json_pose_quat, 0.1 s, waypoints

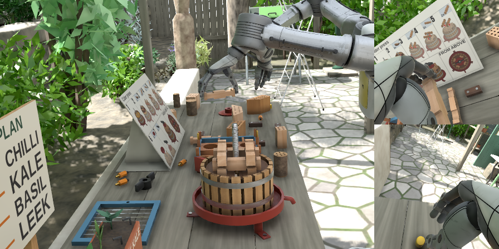R 535 -533 119, 26 -8 -96, -26 -97 1, 30, tips 15 28 134, 26 74 135, 7 74 135, -11 43 71. L 638 -78 196, 0 0 -100, -93 -36 0, 104, tips 8 13 130, 26 -116 133, 7 -119 131, -12 -123 129. Base. Camera 308 1620 602, 25 -92 -29, -97 -24 -7
{"right": {"position": [0.535, -0.533, 0.119], "rotation": [0.023, 0.982, -0.130, 0.138], "gripper": 0.030, "thumb": [0.015, 0.028, 0.134], "index": [0.026, 0.074, 0.135], "middle": [0.007, 0.074, 0.135], "ring": [-0.011, 0.043, 0.071]}, "left": {"position": [0.638, -0.078, 0.196], "rotation": [0.000, 0.825, -0.565, 0.002], "gripper": 0.104, "thumb": [0.008, 0.013, 0.130], "index": [0.026, -0.116, 0.133], "middle": [0.007, -0.119, 0.131], "ring": [-0.012, -0.123, 0.129]}, "base": [0.000, 0.000, 0.000]}

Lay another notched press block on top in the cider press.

{"right": {"position": [0.536, -0.537, 0.116], "rotation": [0.020, 0.982, -0.130, 0.137], "gripper": 0.029, "index": [0.026, 0.073, 0.135], "ring": [-0.011, 0.043, 0.072]}, "left": {"position": [0.638, -0.083, 0.195], "rotation": [-0.002, 0.830, -0.558, 0.000], "gripper": 0.100, "thumb": [0.009, 0.008, 0.131], "index": [0.025, -0.115, 0.133], "middle": [0.007, -0.108, 0.133]}, "base": [-0.001, 0.007, 0.012]}
